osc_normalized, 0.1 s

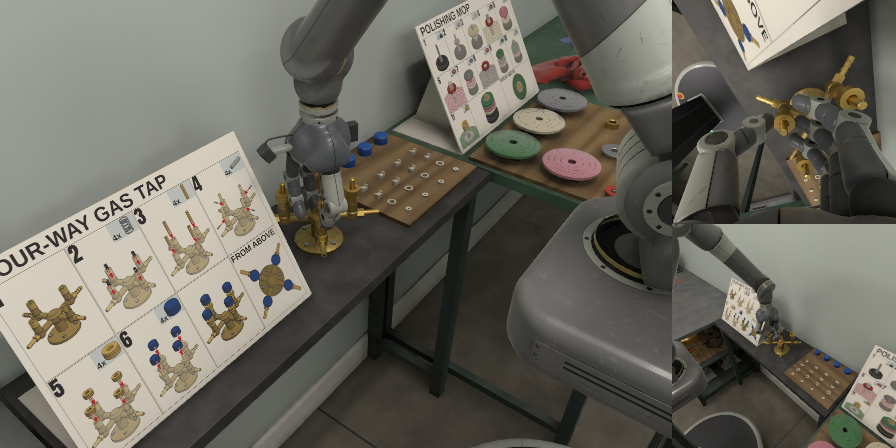R 544 25 117, 0 0 -100, 89 -45 0, 25, tips 0 -24 176, 30 18 177, 0 24 178, -30 18 177. Base. Camera 8 666 727, 49 -62 -61, -79 -62 0

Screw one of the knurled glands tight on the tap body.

[-0.002, -0.002, -0.002, 0.000, 0.001, -0.160, 0.87, 0.000, 0.000, 0.000, 0.000, 0.000, 0.000, 0.000, 0.000, 0.000, 0.000, 0.000, 0.000, 0.000, 0.000, 0.000]
